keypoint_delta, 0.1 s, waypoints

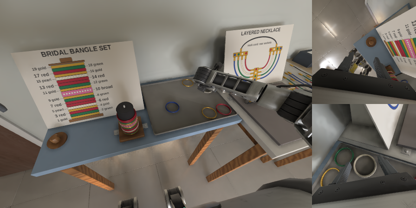R 286 428 513, 47 71 53, 75 0 -66, 79. L -410 226 162, 0 100 0, 56 0 83, 60. Base. Head -11 48. Camera 453, 0 75 67, 100 0 0

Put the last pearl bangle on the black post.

R500503499500499501500500501 L500500500 B500500500 E497499
